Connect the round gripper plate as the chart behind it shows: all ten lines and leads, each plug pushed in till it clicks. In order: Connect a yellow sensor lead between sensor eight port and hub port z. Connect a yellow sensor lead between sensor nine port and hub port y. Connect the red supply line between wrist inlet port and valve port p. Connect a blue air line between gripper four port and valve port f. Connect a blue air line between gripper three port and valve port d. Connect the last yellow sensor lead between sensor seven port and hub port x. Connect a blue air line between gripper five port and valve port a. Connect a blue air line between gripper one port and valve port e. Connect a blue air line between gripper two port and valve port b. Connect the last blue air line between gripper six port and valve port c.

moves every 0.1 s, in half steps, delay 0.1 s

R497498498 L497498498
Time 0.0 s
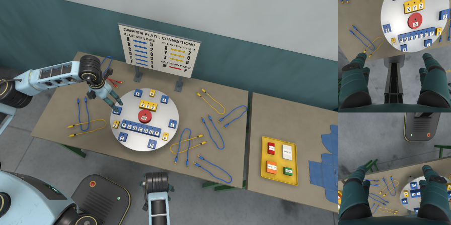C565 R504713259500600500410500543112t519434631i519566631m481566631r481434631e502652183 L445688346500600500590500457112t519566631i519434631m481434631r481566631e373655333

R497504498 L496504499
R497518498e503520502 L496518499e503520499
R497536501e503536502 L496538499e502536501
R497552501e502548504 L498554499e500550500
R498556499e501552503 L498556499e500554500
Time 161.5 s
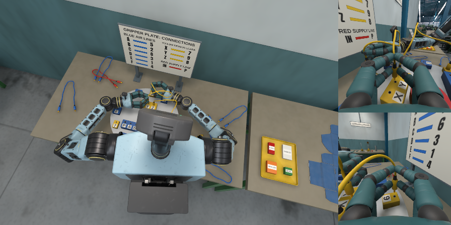C565 R496744401413499548548496587000t519495631i519507631m481511628r481489629e595742317 L486742379598500520520501402000t519505631i519492632m481489631r481511631e398733301

R506522499496500495500 L499514494
R503524499 L502516494
R497518501499500497500 L507514497
R494512501 L508510498
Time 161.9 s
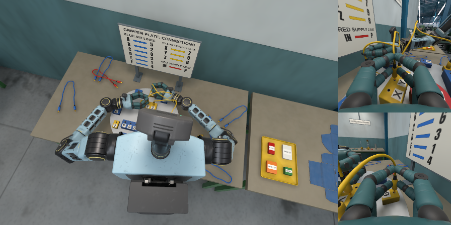C565 R496748402413502548548496587000t519496630i519506631m481511628r481489629e594742317 L486745379598499520520501402000t519505631i519492632m481489631r481511631e399734300

R493508503 L507508500
L506506499
R498504499
R501506498 L501506498
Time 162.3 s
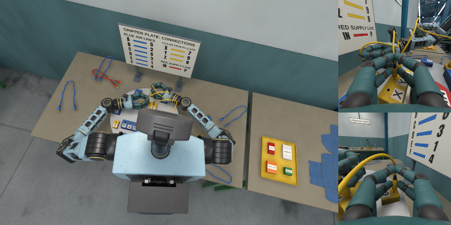C565 R495749402413502548548496587000t519496630i519507631m481511628r481489629e593743317 L487746379598499520520501402000t519505631i519492632m481489631r481511631e400735300

R502510497 L501510498
hold
R501508498
L501504498
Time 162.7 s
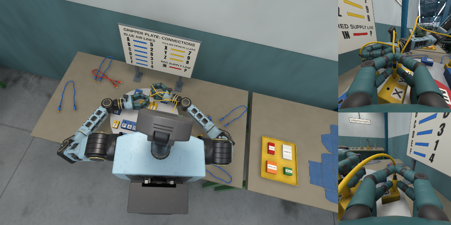C565 R495750402412502548548496587000t519496630i519506631m481511628r481489629e592744317 L487747379598499520520501402000t519505631i519492632m481489631r481511631e400736300

hold
hold
R504508498 L500508500
R504512498 L500514500
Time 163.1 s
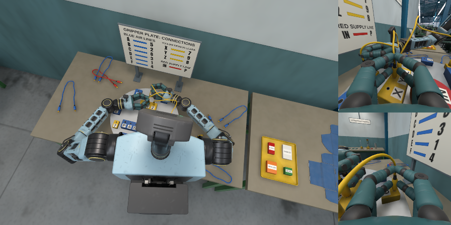C565 R495750402413502548548496587000t519496630i519507631m481511628r481489629e592744316 L487747379598499520520501402000t519505631i519492632m481489631r481511631e400736300

R504516498 L501518498
R503518499 L501518498
R503516499 L500516500
hold
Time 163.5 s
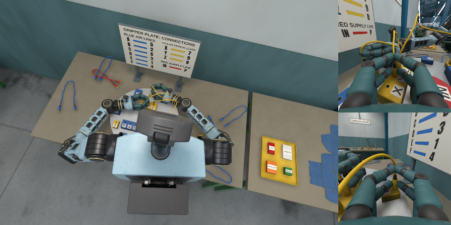C565 R495751402412501548548495587000t519496630i519506631m481511628r481489629e590745315 L487749379598499520520502402000t519505631i519492632m481489631r481511631e401736300

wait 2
R503506499t500521487i500468478 L501508498t500478486m500532479r500468479
R503504499t500514492i500476486m500481491r500519491 L501506498t500486491i500526484m500525486r500476486
R503502499t500499498i500495496m500494499r500506499 L501504498t500500498i500507495m500508496r500492496
R501500498t500488500i500508500m500504502r500496502 L501502498t500511500i500493499m500496500r500504500
